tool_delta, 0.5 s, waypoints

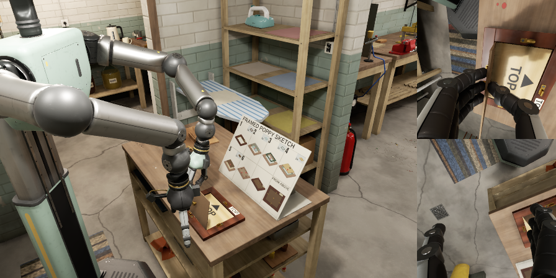R -113 677 701, -1 100 0, -21 0 98, 126, tips 0 -75 145, 23 74 147, 0 74 147, -23 74 147. L -99 743 968, -25 95 -19, 80 31 52, 1, tips 0 11 145, 23 -7 147, 0 -8 147, -23 -9 147. Base. Camera 878, -3 48 87, 100 5 0

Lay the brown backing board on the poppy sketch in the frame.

R500500500 L498537506503502502526t500514500i500485500m500486500r500486500 B500500500
